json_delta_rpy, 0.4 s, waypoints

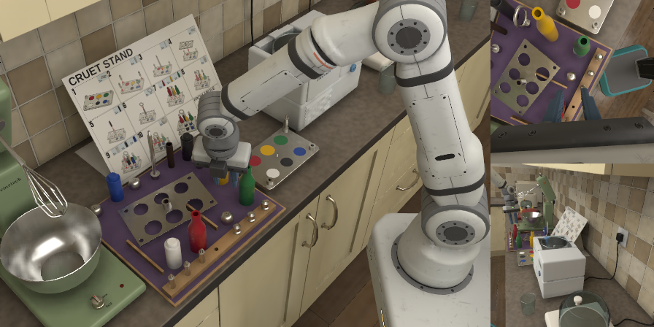R 491 -146 172, -5 -21 -98, -98 20 1, 28. Base. Camera 449 650 1011, 0 -71 -70, -100 -1 1

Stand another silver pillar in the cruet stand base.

{"arm": {"position": {"x": 42.9, "y": 91.2, "z": -32.3}, "rotation": {"roll": 0.2, "pitch": -0.3, "yaw": 7.5}}, "base": {"forward": 0.1, "left": 0.0, "turn_left": 0.0}}
